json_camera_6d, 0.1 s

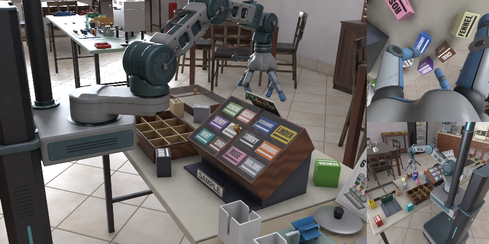R 284 -102 1439, 1 94 33, 88 -16 44, 58, tips 0 -39 158, 124 0 138, 0 38 157, -124 0 138. Base. Camera 594, 1 -93 -37
{"arm": {"position": [0.284, -0.102, 1.439], "rotation": [-0.466, -0.287, 0.837, 0.885, -0.159, 0.438], "gripper": 0.058, "thumb": [0.000, -0.039, 0.158], "index": [0.124, 0.000, 0.138], "middle": [0.000, 0.038, 0.157], "ring": [-0.124, 0.000, 0.138]}, "base": [0.000, 0.000, 0.000]}

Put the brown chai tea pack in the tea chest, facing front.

{"arm": {"position": [0.313, -0.087, 1.486], "rotation": [-0.482, -0.314, 0.818, 0.876, -0.168, 0.452], "gripper": 0.058, "thumb": [0.000, -0.039, 0.157], "index": [0.124, 0.000, 0.138], "middle": [0.000, 0.038, 0.157], "ring": [-0.124, 0.000, 0.138]}, "base": [0.000, 0.000, 0.000]}
